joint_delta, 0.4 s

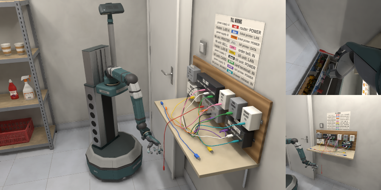R joints 23 79 87 -51 -69, 660 -284 593, 36 -77 -53, 91 43 0, 13, tips 17 27 106, 17 67 107, 6 43 73. Torso joints 539. Base. Camera 1379 -1408 1664, -53 74 -41, 82 57 -3

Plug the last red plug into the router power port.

R468646262570482502t500498501i500501501m500500500 B500500500
